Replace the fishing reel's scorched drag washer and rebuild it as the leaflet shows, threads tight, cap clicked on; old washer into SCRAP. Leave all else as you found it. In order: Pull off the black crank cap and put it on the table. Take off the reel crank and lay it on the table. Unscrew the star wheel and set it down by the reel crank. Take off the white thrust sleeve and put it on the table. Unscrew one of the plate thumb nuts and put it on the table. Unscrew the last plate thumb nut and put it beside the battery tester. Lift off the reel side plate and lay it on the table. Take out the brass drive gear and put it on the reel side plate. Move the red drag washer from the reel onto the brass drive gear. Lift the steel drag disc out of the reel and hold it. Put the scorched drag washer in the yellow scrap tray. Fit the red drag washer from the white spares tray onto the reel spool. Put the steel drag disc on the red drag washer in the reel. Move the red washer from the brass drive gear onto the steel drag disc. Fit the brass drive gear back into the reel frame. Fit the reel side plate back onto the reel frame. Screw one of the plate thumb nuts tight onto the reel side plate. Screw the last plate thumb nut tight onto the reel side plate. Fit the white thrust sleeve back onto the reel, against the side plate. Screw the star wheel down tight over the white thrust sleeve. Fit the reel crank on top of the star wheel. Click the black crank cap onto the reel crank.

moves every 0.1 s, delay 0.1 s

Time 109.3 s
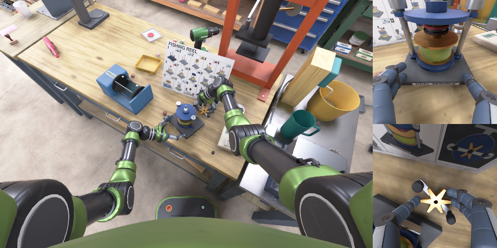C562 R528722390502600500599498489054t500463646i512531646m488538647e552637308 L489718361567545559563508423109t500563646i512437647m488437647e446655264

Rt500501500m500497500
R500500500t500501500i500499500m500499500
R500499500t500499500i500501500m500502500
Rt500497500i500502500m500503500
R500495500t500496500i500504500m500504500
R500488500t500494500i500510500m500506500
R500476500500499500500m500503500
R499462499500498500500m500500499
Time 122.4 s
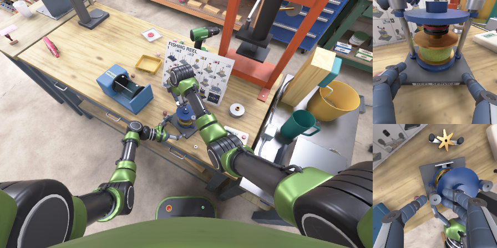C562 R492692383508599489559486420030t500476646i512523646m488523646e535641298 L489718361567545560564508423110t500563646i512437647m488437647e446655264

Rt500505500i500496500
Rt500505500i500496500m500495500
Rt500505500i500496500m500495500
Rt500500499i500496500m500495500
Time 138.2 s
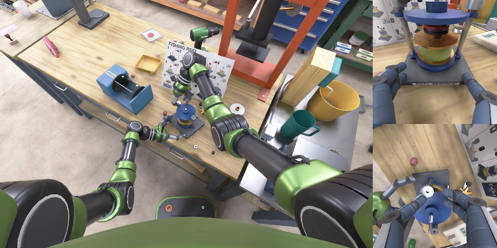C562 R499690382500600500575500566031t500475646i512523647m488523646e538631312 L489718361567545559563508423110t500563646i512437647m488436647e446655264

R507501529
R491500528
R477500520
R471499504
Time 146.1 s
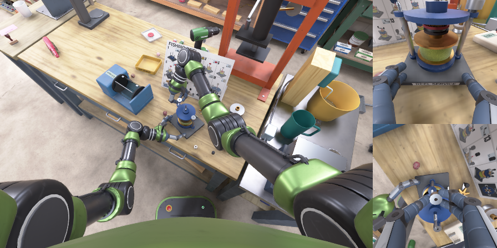C562 R495684384502600503576496565015t500483645i512515646m488516646e536629313 L489718361567545560563508423110t500563646i512437647m488437647e446655264

R552515533500505500500i500489496
R558526533500506500500
R561533525500506500500
R562536515500506500500
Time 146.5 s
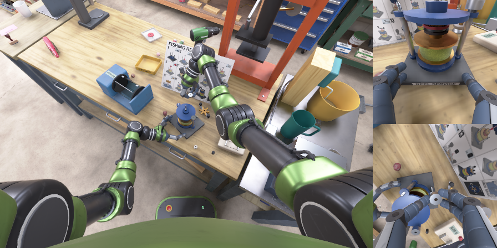C563 R511691394502600502580497560015t500483645i512515646m488516646e543624320 L489718361567545559563508423110t500563646i512437647m488437647e446655263

R562538500500506500500
R561538487500506499500
R557538473500506499500
R554537464500506500500
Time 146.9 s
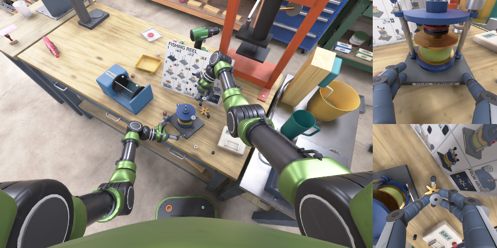C563 R530702392503600502584497555015t500483645i512515646m488516646e552628317 L489718361567545559563508423110t500563646i512437647m488437647e446655263

R549536459500506500500
R545535460500506500500
R534535468500505499500
R523535477
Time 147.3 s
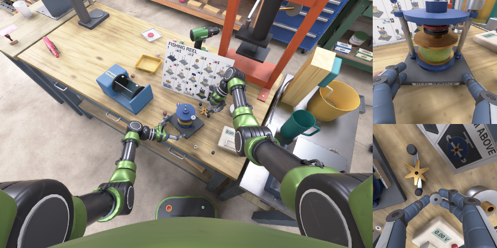C562 R545714381502600502587497549015t500483645i512515646m488516646e558640304 L488718361567545559563507423110t500563646i512437647m488436647e446655264

R512530487500502499500
R505524494
R502514498
hold
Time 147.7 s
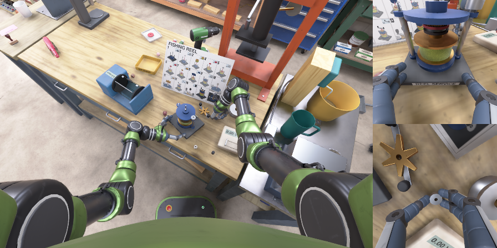C562 R548722378503600501588497548015t500483645i512515646m488516646e559641302 L488718361567545559563507423110t500563646i512437647m488436647e446655264

hold
hold
hold
Rt500506498i500494498m500494498
R499499500t500501500i500499500m500499500
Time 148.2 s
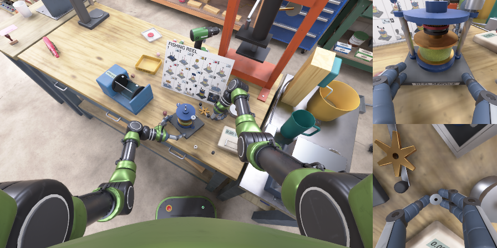C562 R548723377503600502588496548015t500483645i512515646m488516646e559640303 L489718361567545559563507423110t500563646i512437647m488436647e446655264

R499498500t500499500i500502500m500502500
R499497500t500498500i500503500m500503500
R500490500t500497500i500504500m500504500
R499482500500501501500t500495500i500506500m500505500
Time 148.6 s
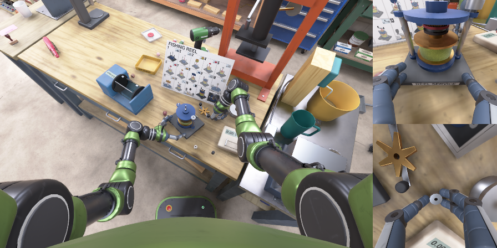C562 R548722377503600502588496548020t500481645i512518647m488518646e559641303 L489718361567545559563507423110t500563646i512437647m488436647e446655264

R498476499500504501500
R495473498500509501500
R490473495500516502500
R485474493501521503500t500499500
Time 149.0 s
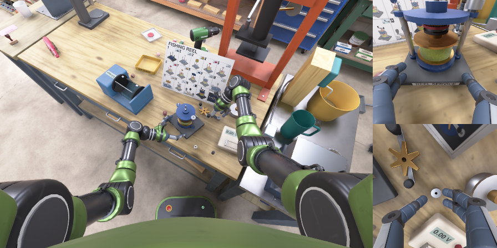C562 R547714377502600502591497541029t500476645i512523647m488523646e559643298 L489718361567545559563507423110t500563646i512437647m488436647e446655264

R481475491501524503500
R479476491501526503500
R478476490501526503500
R478477490501526504500
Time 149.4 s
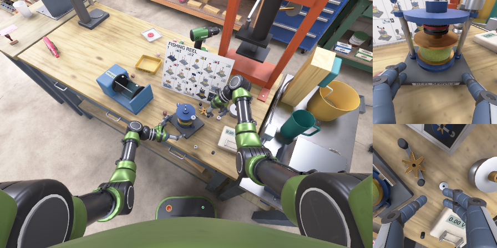C562 R542707375500600502598499519030t500476645i512523647m488523646e558647292 L489718361567545559563507423110t500563646i512437647m488436647e446655264

R477478489501526504500
R477478489501527504500
R476478489501527504500
R476478490501527504500
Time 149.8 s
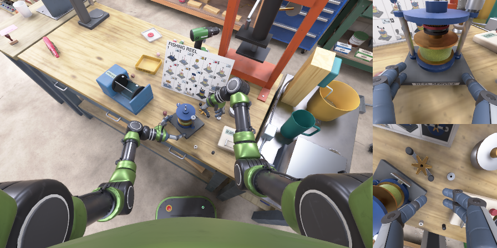C562 R535700372497600504599503490030t500476645i512523647m488523646e557651283 L489718361567545559563507423110t500563646i512437647m488436647e446655264

R476478490501526504500
R476479490501526504500
R476479489501526504500
R476479489501526503500
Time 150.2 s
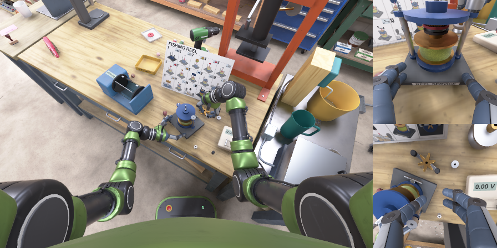C562 R527693369495600506592507462030t500476645i512523647m488523646e556653275 L489718361567545559563508423110t500563646i512437647m488436647e446655264

R476479489501527503500
R475479489501527503500
R475480489501526504500
R475481489501526504500
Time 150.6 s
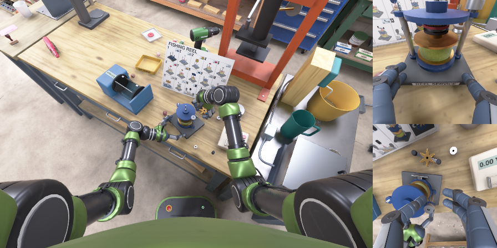C562 R520687365494599509577510438030t500476645i512523647m488523646e554655269 L489718361567545559563508423110t500563646i512437647m488436647e446655264

R476484489501524504500
R479488490501521503500
R484497493500515502500
R491506496500510501500
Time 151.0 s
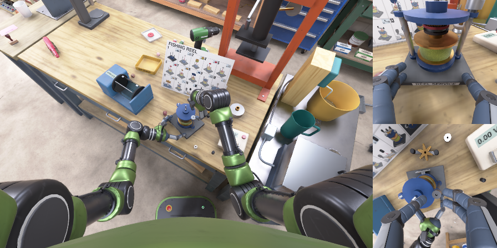C562 R513682362493599511559514420030t500476645i512523647m488523646e554656264 L489718361567545559563508423110t500563646i512437647m488436647e446655264

R496508498
hold
hold
hold
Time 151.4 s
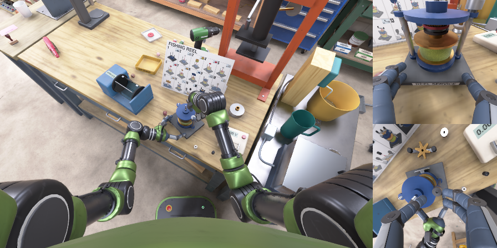C562 R511684361493599512554514417030t500476645i512523647m488523646e553656263 L489718361567545559563508423110t500563646i512437647m488436647e446655264

R500501500
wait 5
R500508501
R501517501
R501521501
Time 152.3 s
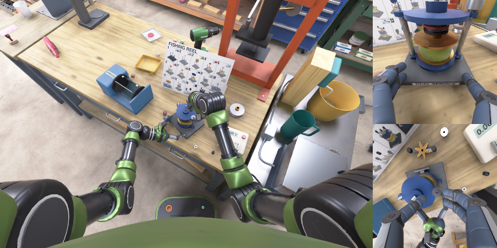C562 R511684361493599512554514417030t500476645i512523647m488523646e553656263 L489719361567545559563508423110t500563646i512437647m488436647e446655264

R501520501
R500514500
hold
hold
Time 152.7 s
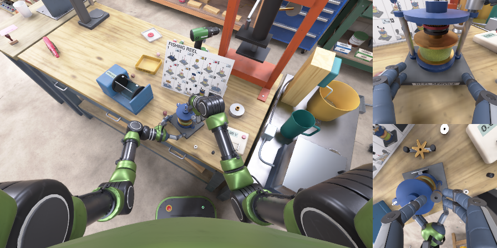C562 R511690362493599512554514417030t500476645i512523647m488523646e554656262 L489718361567545559563507423110t500563646i512437647m488436647e446655264

R500501500
hold
hold
Rt500504500i500495500m500495500
R500501500
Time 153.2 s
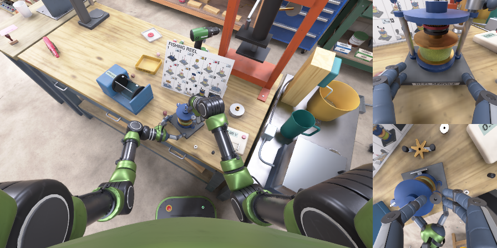C562 R511691362493599512554514417029t500477645i512522647m488522646e554656261 L489718361567545559563507423110t500563646i512437647m488436647e446655264

Rt500504500i500495500
Rt500504500i500494500m500495500
Rt500504500i500495500m500495500
Rt500504500i500494500m500501500
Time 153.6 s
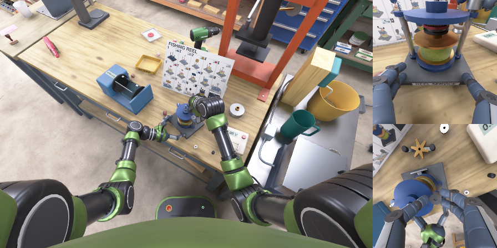C562 R512691361493599512554514417018t500482645i512516647m488517647e554656261 L489719361567545559563507423110t500563646i512437647m488436647e446655264

Rt500499501i500494500m500501500
Rt500499500i500494500
R500500501500498500500t500506498i500495498m500494499
R500500501500495501500t500519492i500486493m500485495
R499500501500485501500t500528485i500478488m500477490
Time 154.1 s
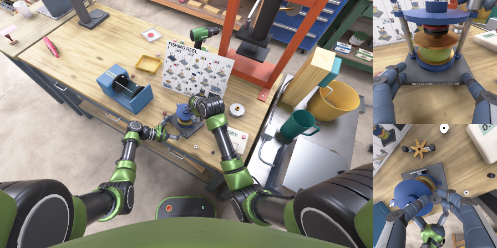C562 R512691361493599512554514417016t500482645i512512648m488517647e554656261 L489719361567545559563507423110t500563646i512437647m488436647e446655264

R499500501500475500500t500521489i500482491m500482492
R499501501500467500500t500516493i500486494
R499501501500463500500t500516492i500486493m500481492
R499501501500462500500t500517492i500485493
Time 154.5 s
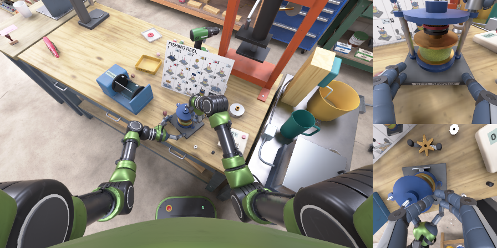C562 R511691362490599510574514434006t500489642i512508645m488516646e554656265 L488719361567545559563507423110t500563646i512437647m488436647e446655264

R499501500500461500500t500518491m500480492
R499501500499461500500t500519490i500484492m500480491
R499501500499461500500m500479491
R499501500499461500500t500520489
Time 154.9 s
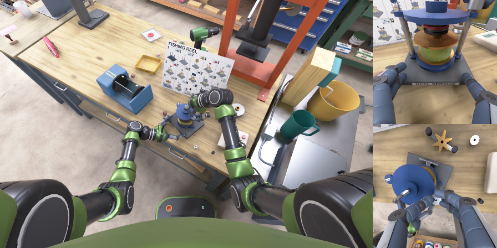C562 R511691362487599505594514469005t500489642i512507645m488516646e553654272 L489719361567545559563507423110t500563646i512437647m488436647e446655264

R499501500499463500500t500521489i500483491m500478490
R499501500499473500500t500521488m500477490
R499501499500484500500
Rt500523487i500481490m500476489
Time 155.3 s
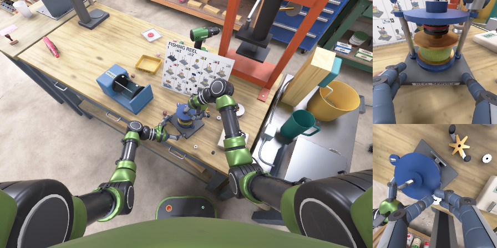C562 R511691362485599499599515504005t500489642i512507645m488516646e552652280 L489718361567545559563508423110t500563646i512437647m488436647e446655264

hold
Rt500524486i500480489m500475488
hold
hold
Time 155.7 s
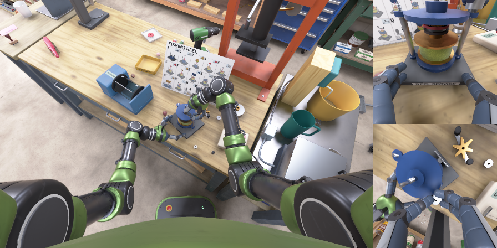C562 R511691362485599500599515508005t500489642i512507645m488516646e552652280 L489718361567545559563508423110t500563646i512437647m488436647e446655264

R500501499499503499500t500516491i500488493m500482492
R500501499499506499500t500500499i500504499m500496497
R500501499499509499500t500488503i500515502m500506500
R500501499499510499500t500485503i500517502m500508500
R500500499500509500500t500484504i500518503m500508501
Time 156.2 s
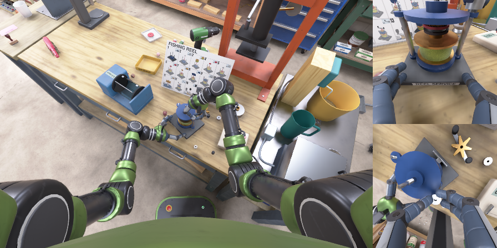C562 R511691362486599500599514503015t500485643i512514645m488519646e552652279 L489718361567545559563508423110t500563646i512437647m488436647e446655264

R500499500500508500500i500508501m500504500
Rt500499500i500501500m500501500
Rt500502500
hold
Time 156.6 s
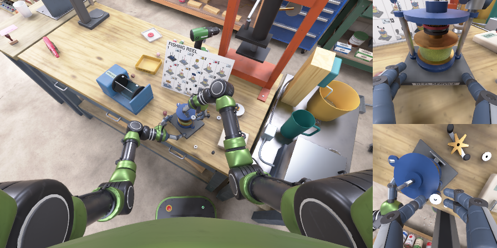C562 R511691362486599501599514495033t500474646i512524646m488524646e553653277 L489718361567545559563507423110t500563646i512437647m488436647e446655264

Ri500499500
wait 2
R500500499500509500500
R499500498500518500500
R499500498500525500500
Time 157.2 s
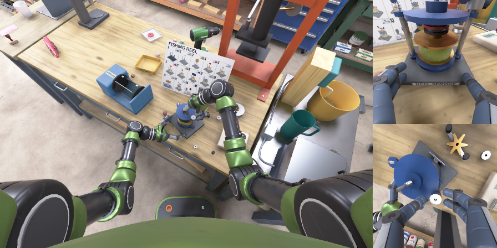C562 R511691362486599501598514488031t500475646i512523646m488524646e553653276 L489718361567545559563508423110t500563646i512437647m488436647e446655264

R499500498500529500500
R499500498500537500500
R499500499500546500500
R499500499500553500500
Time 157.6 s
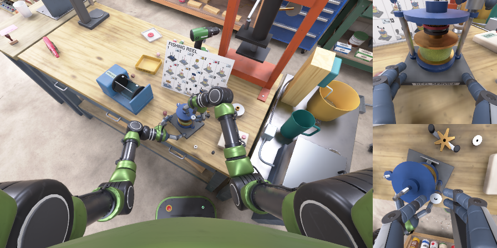C562 R511691361488599506587513452031t500475646i512523646m488524646e554655268 L489718361567545559563508423110t500563646i512437647m488436647e446655264

R499499500501553500500
R499498500502540500500
hold
hold
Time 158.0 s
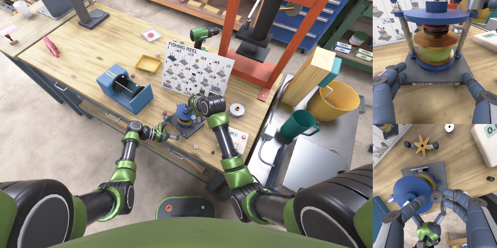C562 R511691362492599511556514418031t500475646i512523646m488524646e554656262 L489719361567545559563507423110t500563646i512437647m488436647e446655264

hold
R500501500500501500500
hold
hold
R501501501t500505500i500496500m500496500
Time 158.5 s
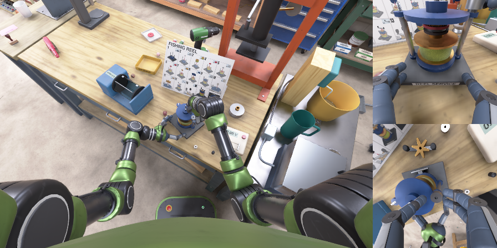C562 R511691361492599512554514417031t500475646i512523646m488524646e554656261 L489719361567545559563507423110t500563646i512437647m488436647e446655264

R502501501t500506500m500495500
Rt500506500i500495500
Rt500506500i500495500m500495500
R501500500t500506500i500495500m500495500
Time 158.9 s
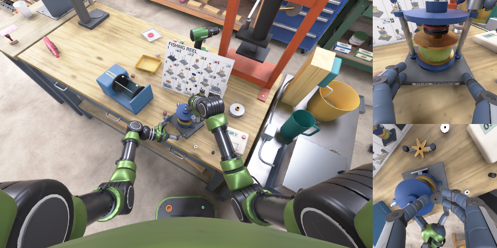C562 R511691362492599512554514417020t500482646i512518646m488519647e554656261 L489718361567545559563507423110t500563646i512437647m488436647e446655264

Rt500506500i500495500m500501500
Rt500500499i500495500
Rt500500499i500495500
R500501500500498500500t500504499i500499500m500498500
R500500500500495500500t500516494i500492497m500489497
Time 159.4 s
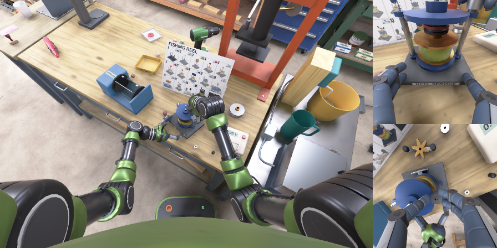C562 R511691362492599512554514417017t500483646i512513647m488520647e554656261 L489719361567545559563508423110t500563646i512437647m488436647e446655264

R500500500500485500500t500525488i500485492m500482493
R500501500500475500500t500525488i500483492m500481493
R500501500500467500500t500523488i500482492m500481492
R500502501499464500500i500482492m500481492
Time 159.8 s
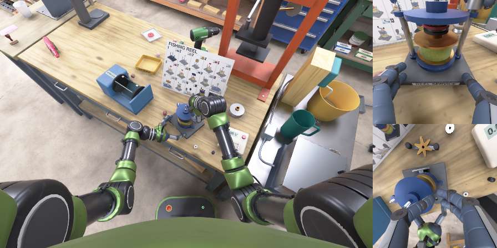C562 R511691362491599511563515424006t500492643i512512646m488518646e554656262 L489719361567545559563507423110t500563646i512437647m488436647e446655264

R500502501499462500500t500521488i500482491m500480491
R500502501499461500500i500481491
R500502501500461500500t500522487m500479491
R500502501500461500500t500523487i500480491
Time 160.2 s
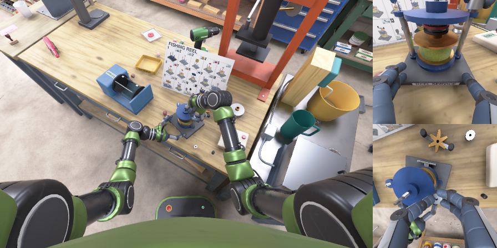C562 R511691362487599506590514459006t500492643i512512646m488517646e553654270 L489719361567545559563507423110t500563646i512437647m488436647e446655264

R500502501500461500500t500524486i500479490m500478490
R500502501500461500500
R500502501500461500500t500525485i500478489m500477490
R500502501500461499500
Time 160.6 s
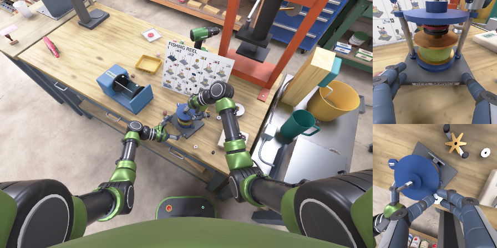C562 R511691362485599501599515499006t500492643i512512646m488517646e552652279 L489719361567545559563507423110t500563646i512437647m488436647e446655264

R500502501499461499500t500526484i500477488m500476489
R500502501499463499500
R500502501499473499500
hold
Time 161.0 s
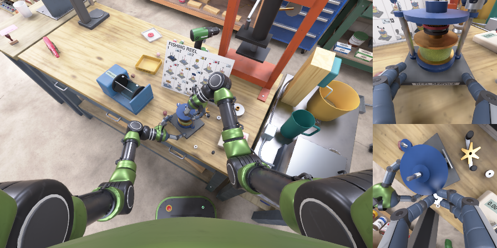C562 R510691362486599495592515538006t500492643i512512646m488517646e551648289 L489719361567545559563507423110t500563646i512437647m488436647e446655264

R501502501500493500500
hold
hold
hold
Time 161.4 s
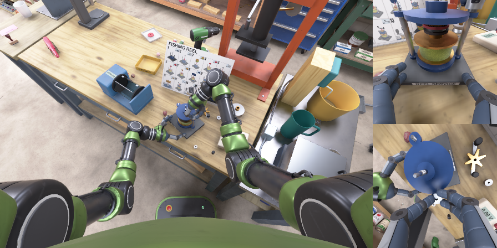C562 R510691362486599493587515546006t500492643i512512646m488517646e550648290 L489719361567545559563507423110t500563646i512437647m488436647e446655264

R501502501500503499500i500478489
R501502501500506499500t500517491i500485493m500483493
R501502501500508499500t500499499i500500498m500496498
R501502501500509499500t500486502i500510500m500505500
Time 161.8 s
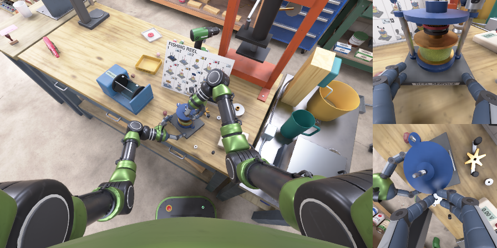C562 R511691362486599494589515542006t500491643i512512645m488517646e551648289 L489719361567545559563507423110t500563646i512437647m488436647e446655264

R500501501500509499500t500483503i500512501m500507500
R499500501500508499500t500482504i500512502m500508501
R499500500t500487502i500505501m500504501
Rt500498500m500501500
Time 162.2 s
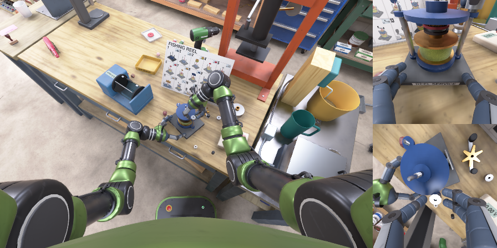C562 R511691362486599495592515535032t500474646i512523646m488524647e551649287 L489718361567545559563507423110t500563646i512437647m488436647e446655264

Rt500502500
R500500499500501500500t500504500
hold
hold
R499499498503502493500
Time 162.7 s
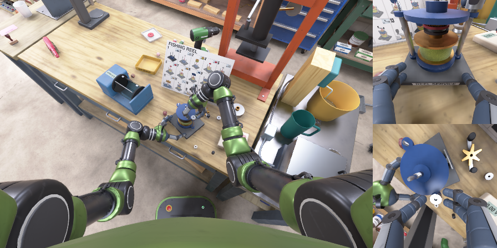C562 R511691362487599495593514533031t500476646i512524647m488523646e551649287 L489718361567545559563508423110t500563646i512437647m488436647e446655264

R499498497505504486500
R500498497505503486500
R503499498503502491500
R511500493
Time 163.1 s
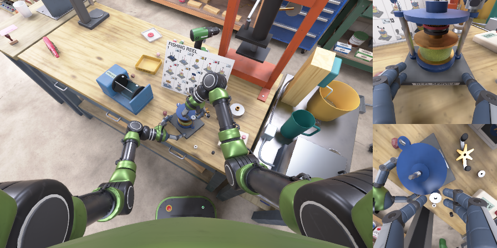C562 R511691361499600500595501531031t500476646i512524647m488523646e549650285 L489718361567545559563508423110t500563646i512437647m488436647e446655264

R518500488
R526500490
R529500498
R526500512
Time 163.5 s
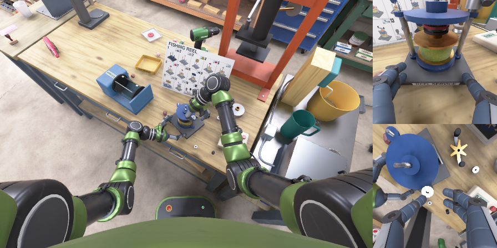C562 R517691359499600500595500531032t500474646i512524647m488523646e552651281 L489719361567545559563507423110t500563646i512437647m488436647e446655264

R518500524t500501499
R502500529t500502499
R487500529
R475501516
